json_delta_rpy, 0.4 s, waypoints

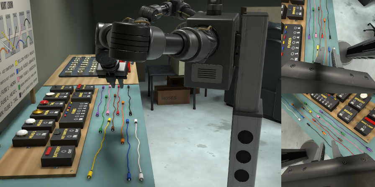R 477 -137 191, 14 57 -81, 97 -24 0, 23. L 383 256 182, 8 -64 -76, -99 -12 0, 23. Base. Camera -104 1410 536, 31 -90 -30, -95 -32 -1

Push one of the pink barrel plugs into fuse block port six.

{"right": {"position": {"x": 9.1, "y": 150.2, "z": -49.4}, "rotation": {"roll": 2.2, "pitch": -0.5, "yaw": 23.0}}, "left": {"position": {"x": -2.3, "y": 1.4, "z": -2.6}, "rotation": {"roll": 0.0, "pitch": 0.1, "yaw": -0.3}}}
